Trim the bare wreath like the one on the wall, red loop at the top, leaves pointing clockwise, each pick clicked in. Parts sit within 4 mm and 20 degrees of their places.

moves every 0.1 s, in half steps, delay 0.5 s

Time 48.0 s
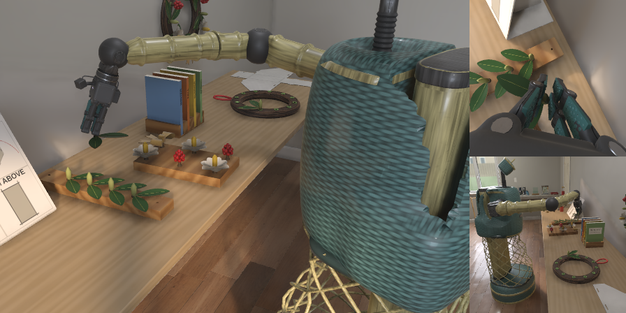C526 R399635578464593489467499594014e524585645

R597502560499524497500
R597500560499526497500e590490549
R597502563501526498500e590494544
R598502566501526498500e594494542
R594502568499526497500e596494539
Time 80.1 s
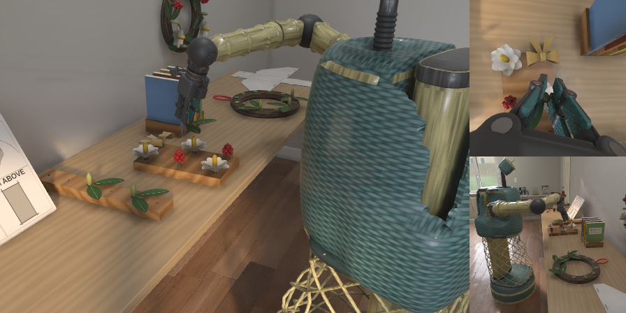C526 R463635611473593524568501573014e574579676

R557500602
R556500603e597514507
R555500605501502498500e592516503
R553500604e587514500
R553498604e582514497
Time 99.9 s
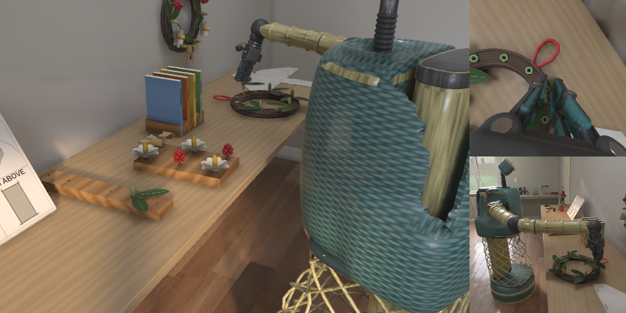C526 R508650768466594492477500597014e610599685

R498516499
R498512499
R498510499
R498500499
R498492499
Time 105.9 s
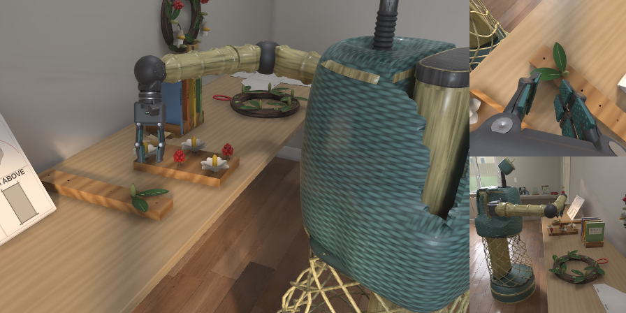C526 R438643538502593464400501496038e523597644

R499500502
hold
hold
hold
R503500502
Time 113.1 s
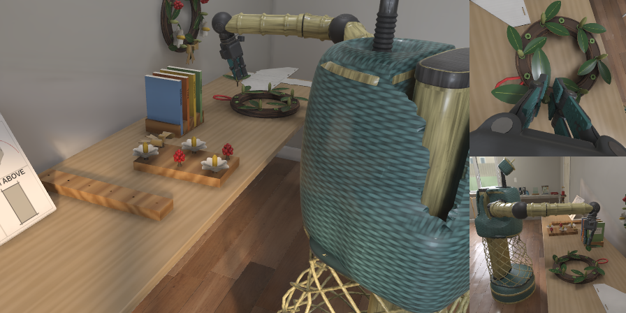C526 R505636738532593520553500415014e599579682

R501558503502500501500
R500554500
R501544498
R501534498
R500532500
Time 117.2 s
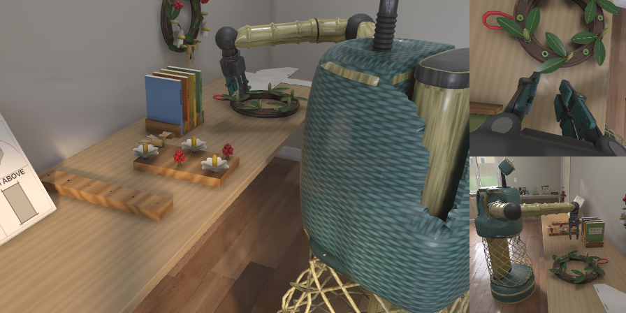C526 R502642693518593533587501450038e612578683

R450500403498466499500e441494492
R446498405498466499500e438494490
R444500408499466502500e433498486
R442502412499466502500
R439500412498466499500
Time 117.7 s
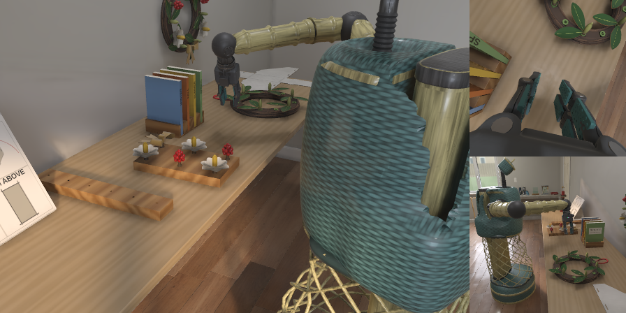C526 R493642665507593537598501480038e602576682

R434500414498466499500
R429500418499468502500e425502477
R428500422499468502500e425502472
R427500424498468499500e423500468
R423500424500468500500e422502466
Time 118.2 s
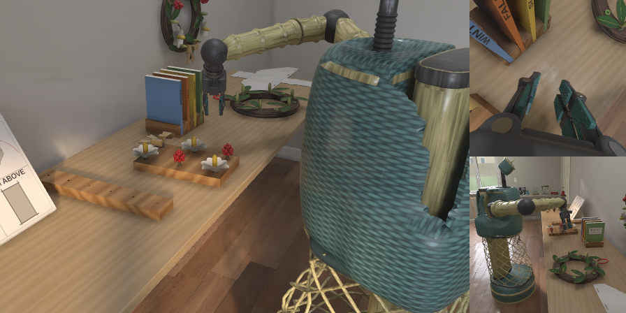C526 R478642640495593537599500512038e583574678

R421500427499468502500e427506466
R419500430499468502500e427504462
R416498434499470502500e428506460
R414500434499470502500
R415502440499472502500
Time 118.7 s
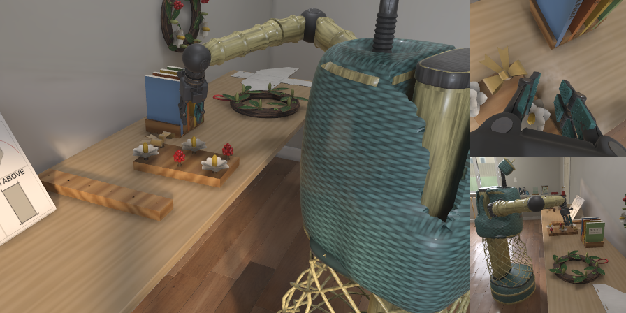C526 R458642618485593533591500541038e561574669

R433506453499478502500
R452506468499484502500
R475502484499490502500
hold
R499500502502500501500
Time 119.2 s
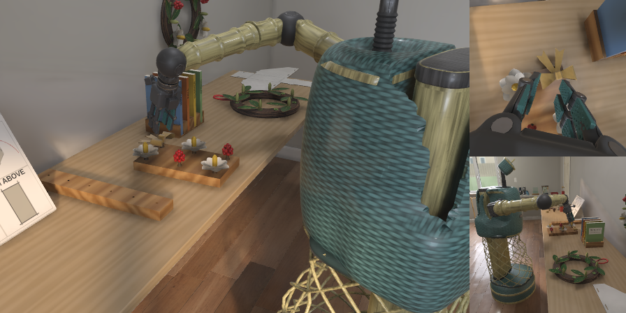C526 R436642599477593527576500565038e541575658

hold
R500502500500500500491
R502516497500500500500
R504532493502500501500
R503542495e496526502
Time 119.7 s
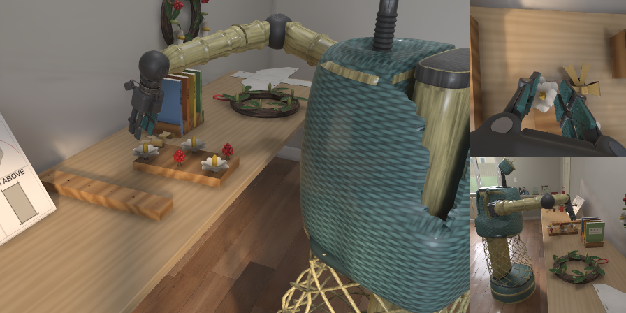C526 R427643593474593524568501573038e536576654

R502540497
R501528498
R501516498
hold
hold
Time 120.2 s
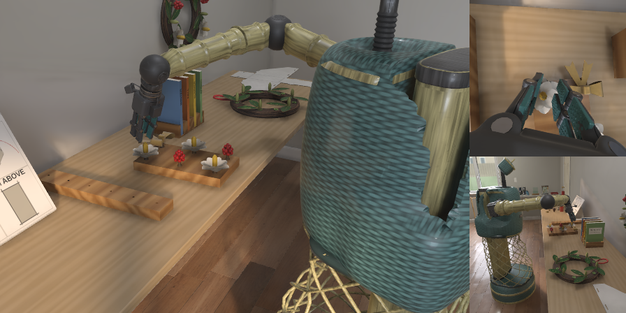C526 R427647593473593525568500573029e535579654

R498500499502500501490
R498500499502500501490
R498500499500500500490
R500500500500500500482
hold
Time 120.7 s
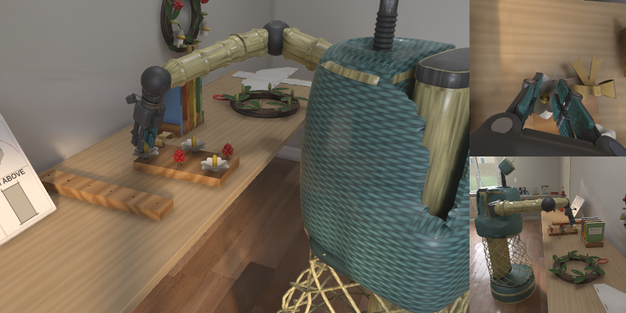C526 R428653592473593525568500573029e535581654

hold
R500498500
R500486500
R500468500
R500448500
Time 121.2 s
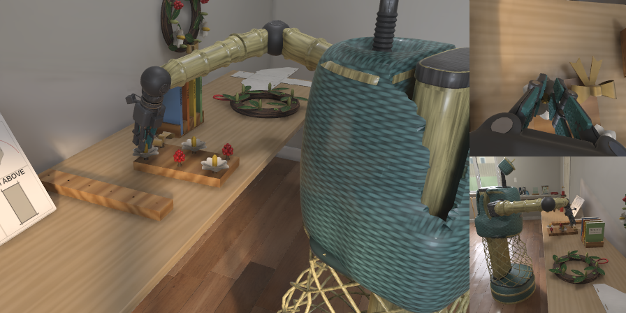C526 R427653592473593526568500573015e535581654

R506434501
R524424510
R546422524e547464527
R568438538498498499500
R582462549
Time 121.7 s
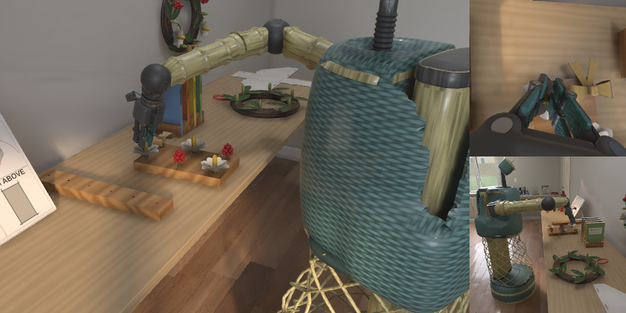C526 R427648592473593526568500573015e536578654

R588482555
R589492558501498498500
R587500561501496498500e599506550
R585502565e602512547
R583502571499498497500e606512542
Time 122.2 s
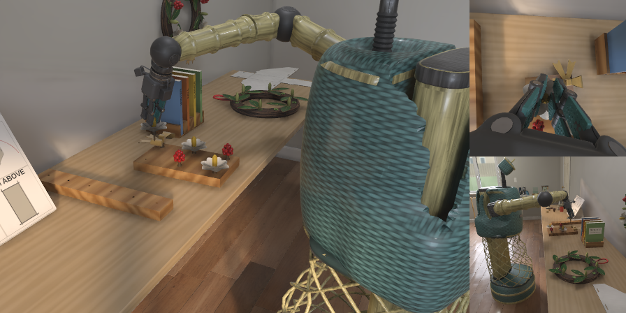C526 R439630598472593525568500574015e550569662

R581500574e608514539
R574502577500498500500
R570502581500498500500
R566502583499496497500
R560500585e601518516
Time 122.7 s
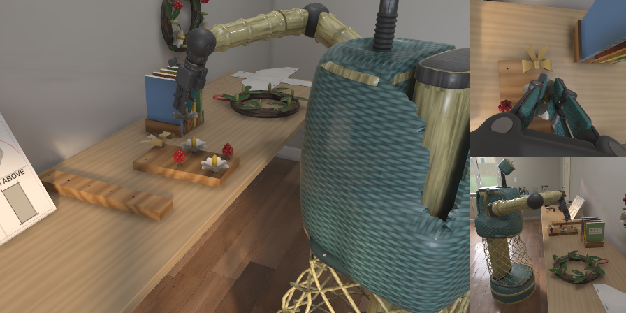C526 R462629615471593525566500575015e577570675

R555500589500498500500e597522511
R551500593500498500500e590522507
R544500596
R537500596501498498500
R530498599503496499500
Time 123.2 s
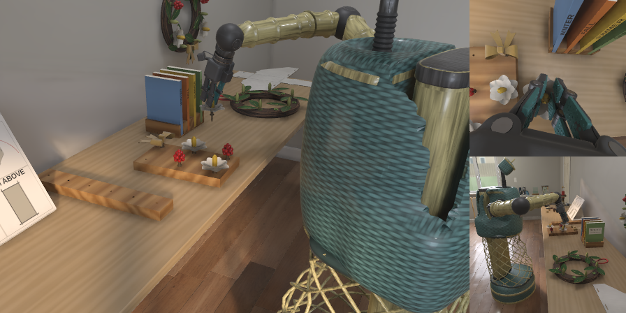C526 R482629637471593524564500577015e607574682

R526500601
R520500604500498500500e546516498
R514498606500498500500e532518499
R508498604500498500500e522514499
R502498603502498501500e512512500
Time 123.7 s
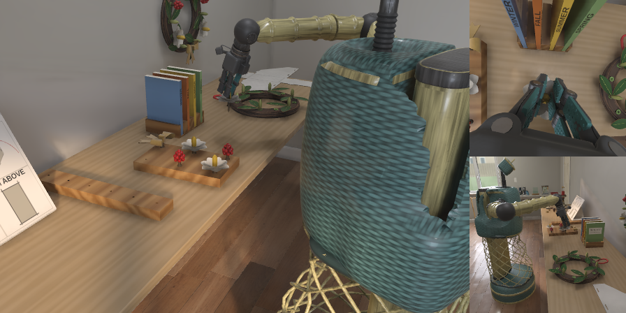C526 R493629661471593523562500578015e625578683

R498500605502498501500
R494500605502498501500
R486498605502496501500
R482498604
R479500602
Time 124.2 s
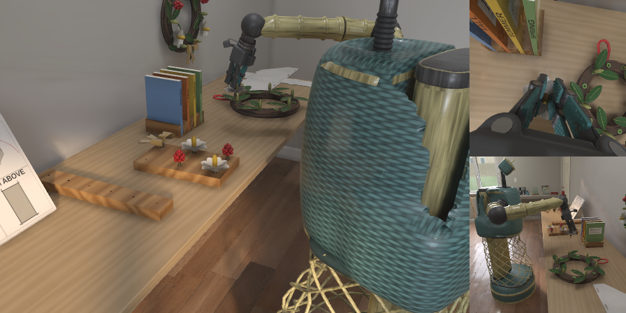C526 R498629692470593521560501580015e636582682

R476500598503498499500
R481500580e460506503
R484500556e470510503
R490500527502500501500
hold
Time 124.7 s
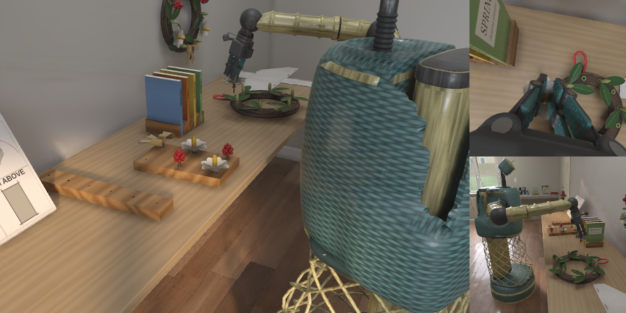C526 R496629719470593521558501582015e632583683

hold
hold
R498498499
hold
R503502511
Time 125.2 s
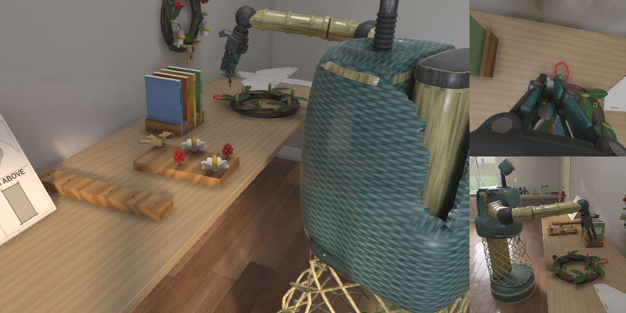C526 R492630738470593521557500582015e623584684

R512510533
R524524560
R532536577
R529544570500502500500
R519548545
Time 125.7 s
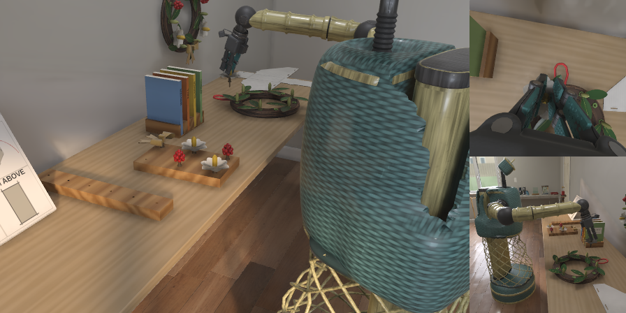C526 R492629738469593521557500582015e623584684

R508544521
R501538506
R502532501
R503530499
R501530498
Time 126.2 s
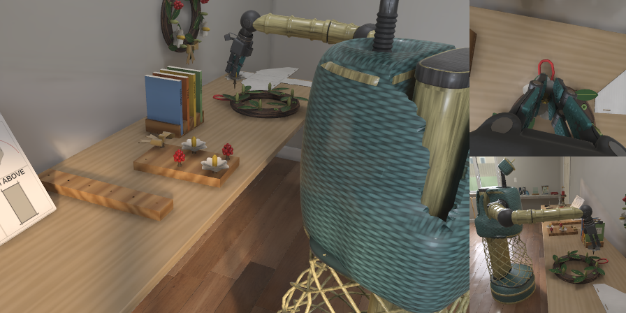C526 R499638754470593521558501582015e622588684

R499528497
R497526498
R498520496
R498516496
R498518499
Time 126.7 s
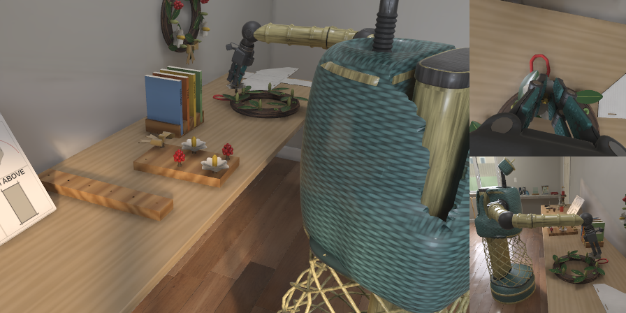C526 R500648756470593521558500582015e623592684

R498512499
R498502499e500506500
R497496498e500508500
Re497504501
R497496498
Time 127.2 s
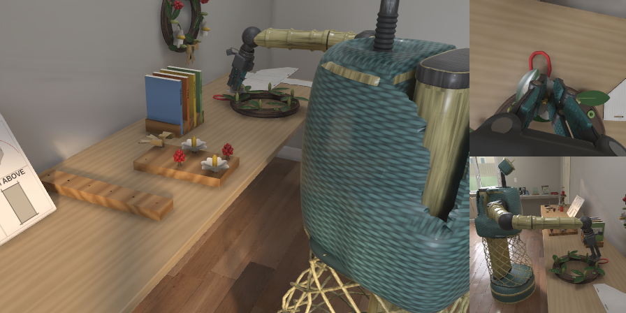C526 R500652756470593522558499582015e623593684

hold
hold
R498498499500500500514
R498500499
R501500498
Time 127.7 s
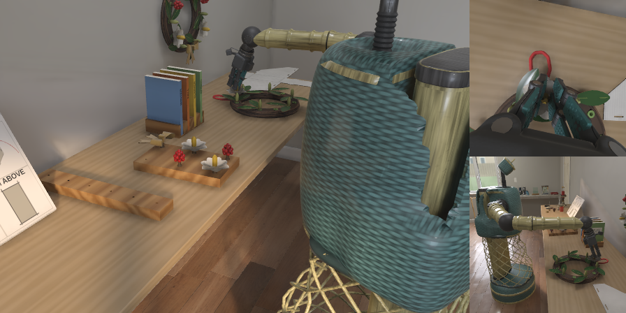C526 R500652756470593522558500582015e623594685

R503498499
R503482499
R500464493
R498452466500496500500
R499454433500492500509
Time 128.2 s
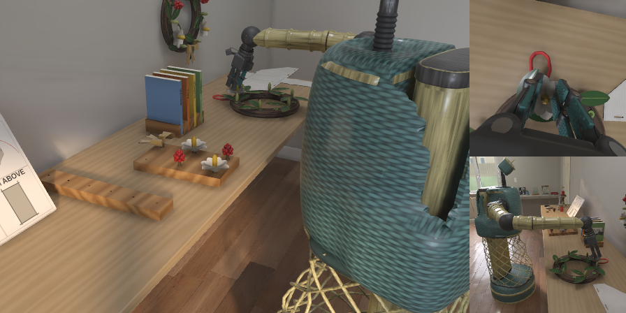C526 R500652756470593522558500582029e623594685

R500470410500490500500
R498488397500490500500
R495496391498488499500
R494498388498488499500
R495500391498488499500e523504498
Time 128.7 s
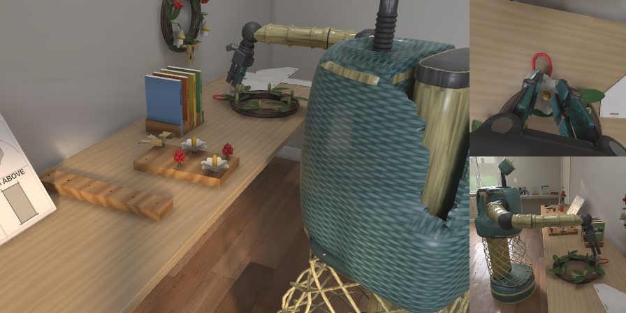C526 R500644751470593521556500583029e626590684

R497500392498488499500
R497500392498488499500
R495502391498488499500
R493500390498488499500
R491500390498488499500
